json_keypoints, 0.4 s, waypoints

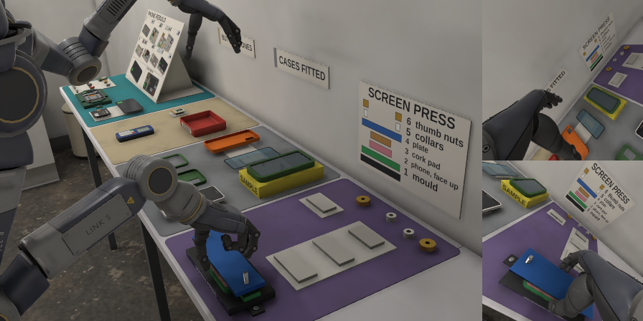R 374 -157 44, 0 0 -100, 100 0 0, 64, tips 15 7 124, 24 86 125, 7 86 125, -10 40 61, -22 40 55. L 555 251 312, 0 -1 -100, -95 31 0, 96, tips 15 12 123, 21 -106 124, 4 -106 125, -13 -107 122, -28 -104 102. Base. Camera 107 -877 610, 36 82 -44, 89 -44 -9
{"right": {"points": [373.8, -157.0, 163.7, 332.2, -157.4, 43.6, 416.1, -157.2, 43.8], "thumb": [15.0, 7.0, 124.4], "index": [23.9, 85.7, 125.5], "middle": [6.6, 85.9, 125.3], "ring": [-9.9, 40.4, 61.2], "little": [-21.7, 39.9, 54.9]}, "left": {"points": [555.2, 252.3, 432.1, 500.2, 269.6, 311.9, 610.4, 233.4, 312.3], "thumb": [15.0, 12.0, 123.1], "index": [21.1, -105.6, 124.2], "middle": [4.0, -106.2, 125.3], "ring": [-12.6, -106.9, 121.5], "little": [-28.2, -104.4, 102.2]}, "base": [0.0, 0.0, 0.000]}

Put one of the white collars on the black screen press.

{"right": {"points": [374.4, -157.1, 186.5, 332.8, -157.4, 66.3, 416.7, -157.2, 66.6], "thumb": [15.1, 6.9, 124.4], "index": [23.9, 86.0, 125.5], "middle": [6.6, 86.2, 125.3], "ring": [-9.9, 40.4, 64.1], "little": [-21.3, 38.8, 59.2]}, "left": {"points": [555.2, 252.2, 432.1, 500.3, 269.5, 311.9, 610.5, 233.3, 312.4]}}
